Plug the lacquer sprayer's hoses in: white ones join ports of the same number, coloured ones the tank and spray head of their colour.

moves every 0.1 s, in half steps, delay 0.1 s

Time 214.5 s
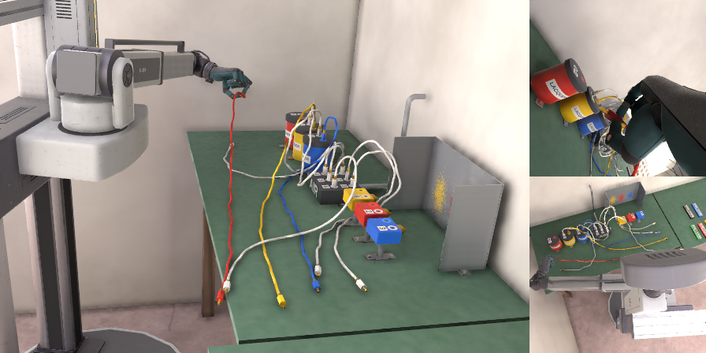C522 R493634759550563440582444511000t519536605i519557603m507533570r492529565l483531557e439611758

R586482498461456494500
R575490498463452497500
R566494498465450498500
R562496498466450501500
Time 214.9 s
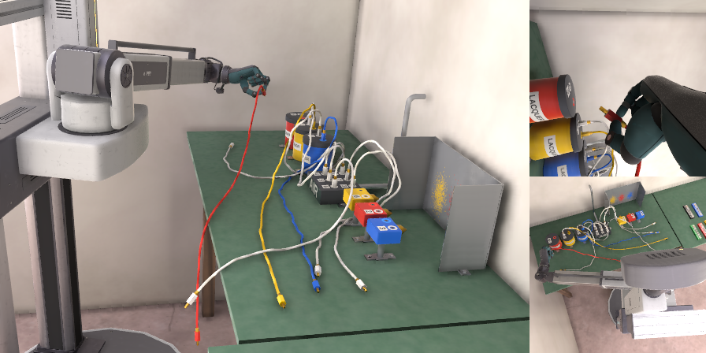C522 R510631759571545446570451551000t519536605i520556603m507533570r492529565l483531557e448613745

R561496495466450501500
R561494495466450501500
R562494493467450499500
R564494492467450499500
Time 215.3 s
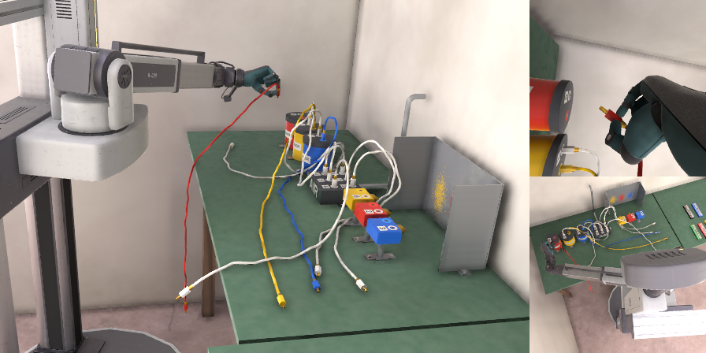C522 R523629760587533464546469583000t519536605i519556603m507533570r492529565l483531557e459612729

R566496489468450497500
R570500486469448495500
R564520483469448495500
R556542486470454496500
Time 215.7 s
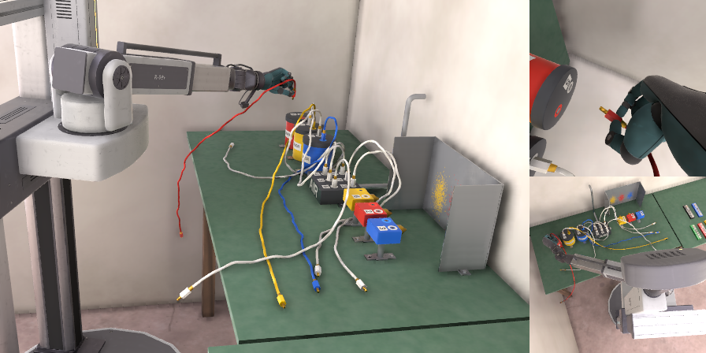C522 R538632759597525494508493599000t519536605i519556603m507533570r492529565l483531557e475611713

R543550490480470499500t501517487
R532546494489486499500
R520528496t501515489i503488493m500500499
R509508496499498502500t500510493i501492496r500500498l500500499
